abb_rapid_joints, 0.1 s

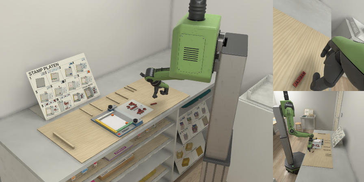R joints -10 32 83 -93 125, 279 -486 62, 4 -4 -100, -56 -83 1, 30, tips 15 16 107, 16 79 107, 7 44 74, -10 40 65. Torso joints 899. Base. Camera -88 1211 1067, 26 -83 -49, -95 -30 2
MoveAbsJ [-9.5,32.3,83.2,-93.0,125.4], vmax, fine, tool0;
g_MoveTo 30.5;
Set_thumb [15.5,15.7,107.0];
Set_index [15.9,78.5,107.2];
Set_middle [6.6,43.8,73.6];
Set_ring [-9.8,40.0,65.5];
Set_torso [899.4];
Set_base [0.0,0.0,0.0];

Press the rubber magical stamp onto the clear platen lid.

MoveAbsJ [-5.8,30.1,79.1,-97.9,131.2], vmax, fine, tool0;
g_MoveTo 30.4;
Set_thumb [15.2,15.5,107.8];
Set_index [16.1,78.5,107.6];
Set_middle [6.6,43.8,72.9];
Set_ring [-9.8,39.9,64.9];
